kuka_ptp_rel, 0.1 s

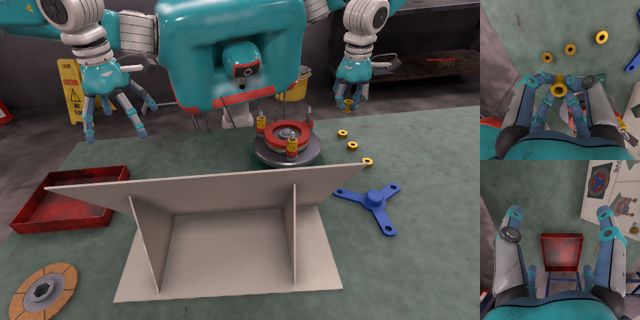R joints 106 97 -85 130 115 -89 115, 326 -339 224, -1 0 -100, 47 -88 -1, 126, tips 0 -73 123, 72 0 123, 0 72 123, -72 0 123. L joints 110 68 -101 130 -76 68 92, 349 210 131, -1 0 -100, 97 25 -1, 18, tips 0 16 124, 18 0 123, 0 -15 123, -14 0 122. Torso joints 402. Base. Camera 854 -246 490, -74 21 -64, 34 94 -9

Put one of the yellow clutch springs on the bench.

L: PTP_REL {A1 -2.74, A2 2.07, A3 -1.53, A4 -0.33, A5 -3.03, A6 -1.27, A7 -2.35}
L: GRIP(3.1)
L: SET_index({index_x -1.1, index_y 1.0, index_z -0.9})
L: SET_middle({middle_x 0.5, middle_y 1.1, middle_z -1.1})
L: SET_ring({ring_x 1.6, ring_y 1.0, ring_z -0.9})
